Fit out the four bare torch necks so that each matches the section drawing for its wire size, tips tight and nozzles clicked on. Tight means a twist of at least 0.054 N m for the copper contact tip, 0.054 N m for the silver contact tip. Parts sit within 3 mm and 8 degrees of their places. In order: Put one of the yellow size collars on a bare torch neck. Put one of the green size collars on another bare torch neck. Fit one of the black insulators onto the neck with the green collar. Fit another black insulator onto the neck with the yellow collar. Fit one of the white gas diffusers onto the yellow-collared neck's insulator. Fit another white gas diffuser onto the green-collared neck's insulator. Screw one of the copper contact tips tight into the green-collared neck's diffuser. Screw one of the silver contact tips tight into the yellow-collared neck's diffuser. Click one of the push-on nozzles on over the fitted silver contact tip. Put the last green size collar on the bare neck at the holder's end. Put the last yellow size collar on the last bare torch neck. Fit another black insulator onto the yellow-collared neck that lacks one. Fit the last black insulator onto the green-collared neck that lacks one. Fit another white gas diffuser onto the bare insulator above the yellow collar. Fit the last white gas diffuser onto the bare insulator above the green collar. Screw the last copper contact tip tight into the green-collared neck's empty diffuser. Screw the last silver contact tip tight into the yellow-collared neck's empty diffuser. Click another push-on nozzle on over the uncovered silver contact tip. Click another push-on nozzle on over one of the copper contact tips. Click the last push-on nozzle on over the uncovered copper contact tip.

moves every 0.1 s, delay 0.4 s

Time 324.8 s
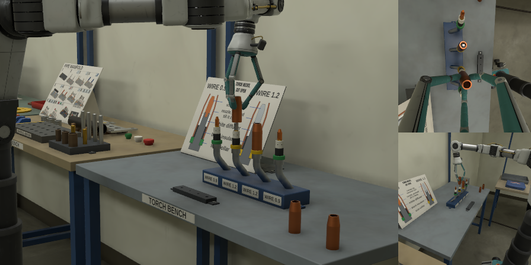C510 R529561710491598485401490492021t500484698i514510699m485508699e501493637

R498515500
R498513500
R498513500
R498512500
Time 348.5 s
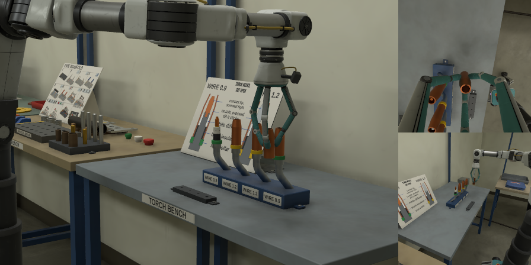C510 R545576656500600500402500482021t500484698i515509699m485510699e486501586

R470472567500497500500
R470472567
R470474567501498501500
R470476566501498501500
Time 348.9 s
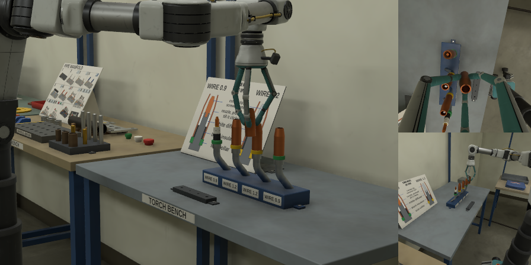C510 R535566680500600500402500479021t500484698i515509699m485510699e493501599

R471480562500498500500
R474485556500498500500i460480479m538477480e505495548
R479494546e503495540
R484505534e501500528
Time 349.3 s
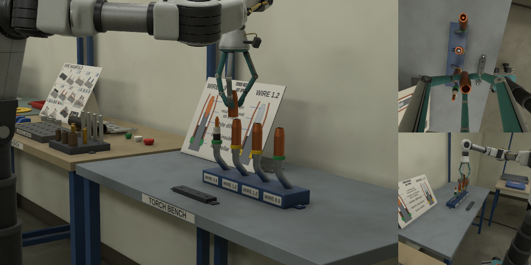C510 R524557704500600500403500476021t500484698i514509699m485510699e499501618

R490512521m538479480e500505516
R494514510e499509504
R497511502
R497506500
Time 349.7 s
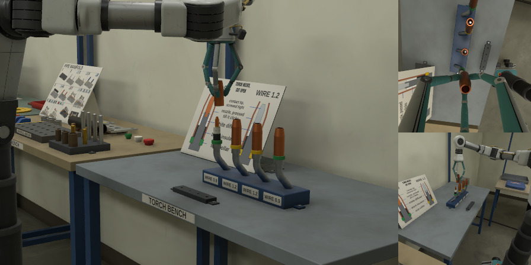C510 R516553723500600500404499474021t500484698i514509699m484509699e501499636

hold
hold
hold
hold
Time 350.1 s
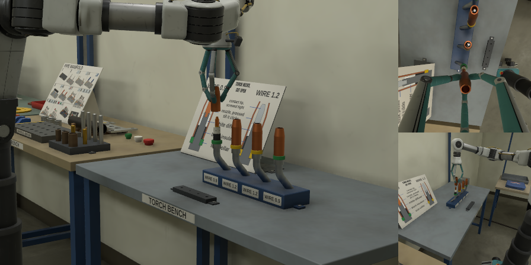C510 R515558727499600500404499474021t500485698i514509699m484509699e501501640

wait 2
R499498500500500499500
R499499500500500500500i461478479
R502504500500500502500
R505510500500500505500
R505514500m539479480
R502514500
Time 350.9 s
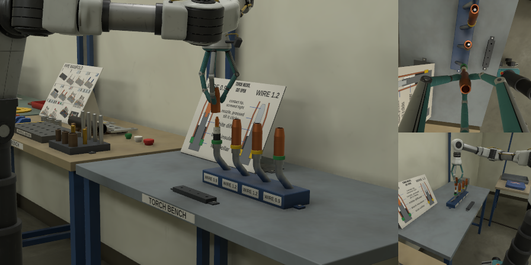C510 R515559727500600500404500474021t500485698i514509699m484509699e501501640

R499514500
R498513500
R498514500
R498515500
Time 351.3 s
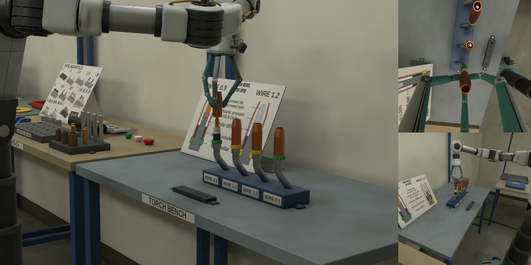C510 R516563727495600500404495474021t500484698i514509699m485510699e501503641

R498516500
R498515500
R498514500
R499513500
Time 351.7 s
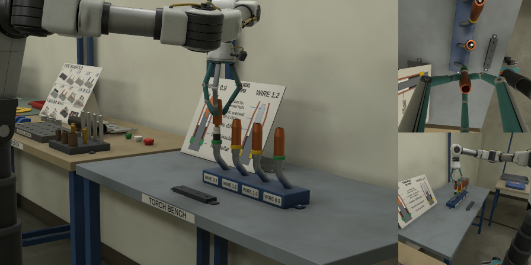C510 R516568727495600500404495474021t500484698i514509699m485510699e501505641

R499513500
R499514500
R499514500t500525491i461479480
R499517500
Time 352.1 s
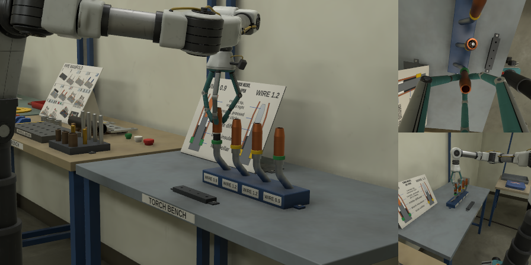C510 R516574727495600500404495474021t500485698i514509699m485510699e501508640

R499516500
R499513500
R500509500
hold
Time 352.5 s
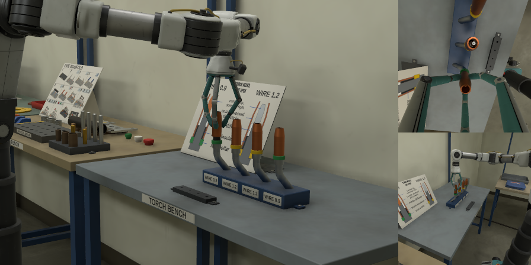C510 R516577727495600500404496474021t500485698i514509699m485510699e500509640

R500507500t500524491i460480479
hold
hold
R500503500
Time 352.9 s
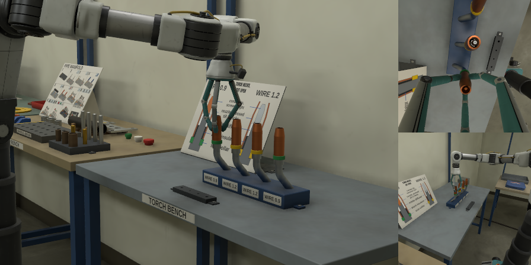C510 R516580727495600500404496474021t500485698i515509699m485510699e500510640

R499499500
R499496500500500500500
R499495500
hold
R499495500
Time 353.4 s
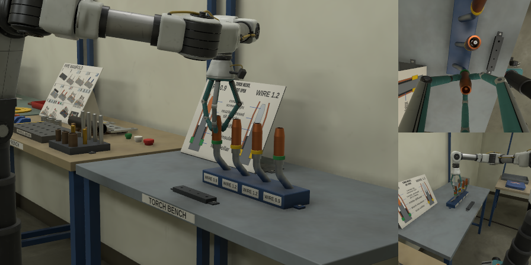C510 R516580727495600500404496474021t500485697i514510699m485511699e500510640

hold
Rm538477480
hold
R498498500
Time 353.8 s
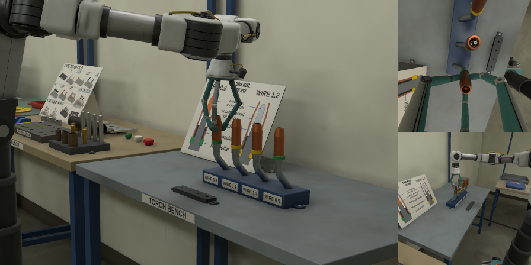C510 R516579727495600500404495473021t500485698i514510699m485510699e500510640

hold
hold
hold
R499497500t500520493i465482483m533480484
R500496500500499500500t500509498i485492495m514491495
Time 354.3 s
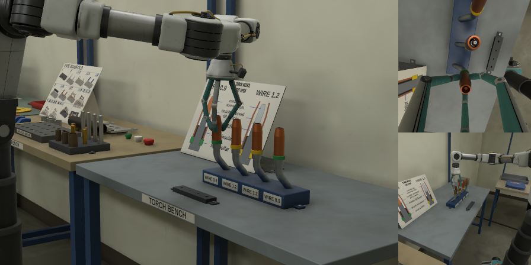C510 R516580727495600500404495473021t500485698i514509699m485510699e500510640

Rt500499500i500500501m500500501
Ri501501500m499500500
Rt500498499i501501499m499500499
R499496500t500501500i498499499m502498499
R498489500500501500500t500499500i500499499m501500499
R498479500t500492501i507503500m495503500
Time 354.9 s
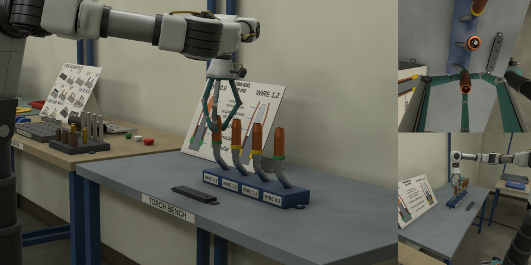C510 R516579727495600500404495473024t500484698i516511700m483511700e500510640

R498462500t500485501i514507499m489506499
R498447500t500481502i517509500m484508500
R498434500t500484501i513507500m487507500
R495431498m493504500
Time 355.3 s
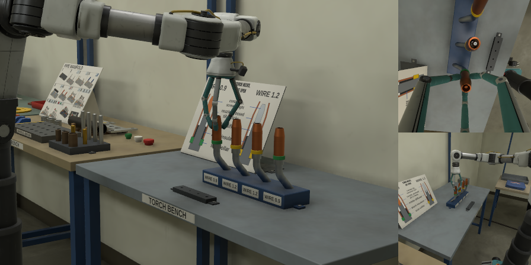C510 R516577727495600500404495473027t500483698i517511700m482512700e500510640

R486437490e501472494
R476449482m499500500e501472485
R470466477e500480478
R468481475
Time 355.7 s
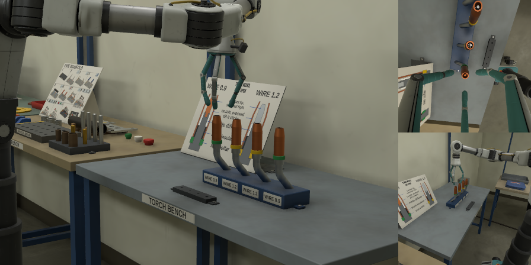C510 R516558727495600501404495473067t500461700i535520699m466520699e501503641

R474491480
R481496486
R489498492
R494499497
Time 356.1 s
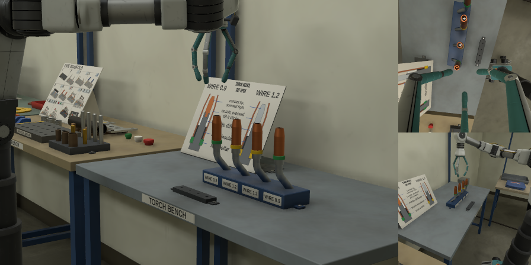C510 R508542721496600501404496473070t500459699i536521699m464521699e501494637

hold
hold
hold
hold
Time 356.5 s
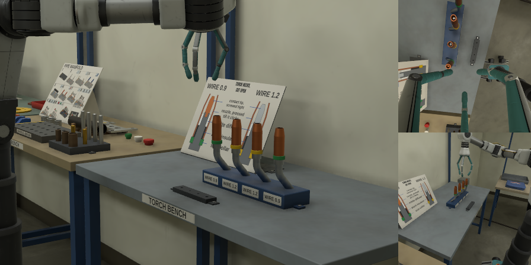C510 R503541716495600501404496473070t500459699i536521699m464521699e501493631

hold
R499500500
hold
hold
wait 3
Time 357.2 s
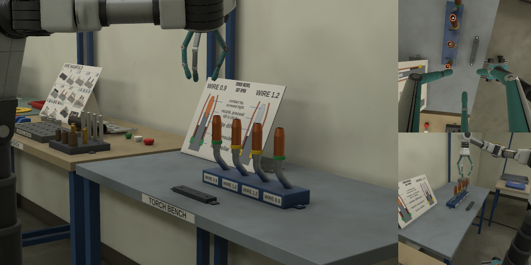C510 R503541716495600500404495473070t500459699i536521699m464521699e501493631

hold
hold
hold
hold
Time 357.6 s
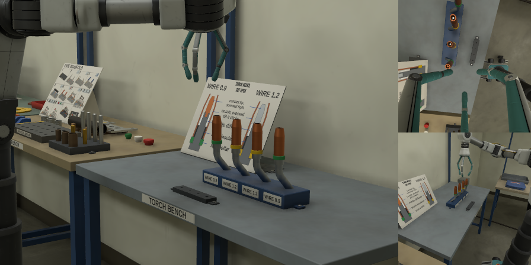C510 R503541716495600500404495473070t500459699i536521699m464521699e501493631

hold
hold
hold
hold
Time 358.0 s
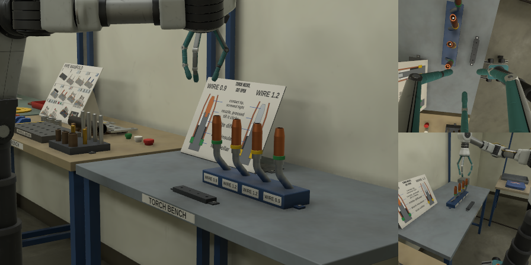C510 R503541716495600500404495473070t500459699i536521699m464521699e501493631

done
